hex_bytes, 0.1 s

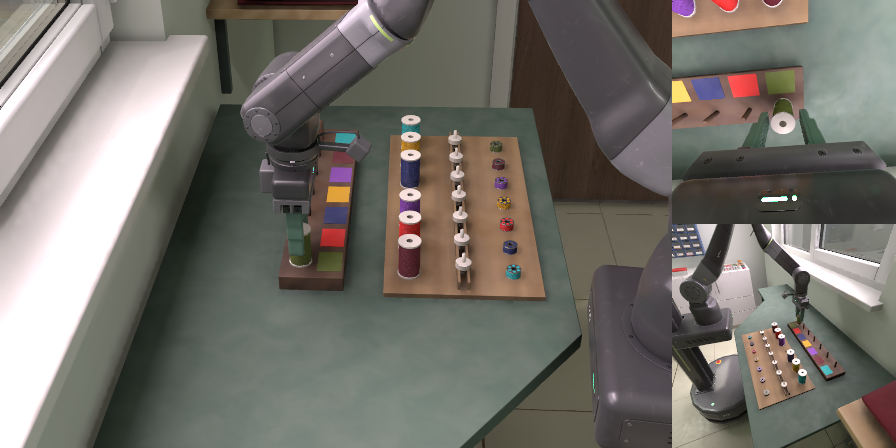R -69 744 1051, 0 100 0, -7 0 -100, 43. Camera 813, -1 57 82, 100 2 0

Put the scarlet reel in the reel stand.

81A7F577E8008008009AF
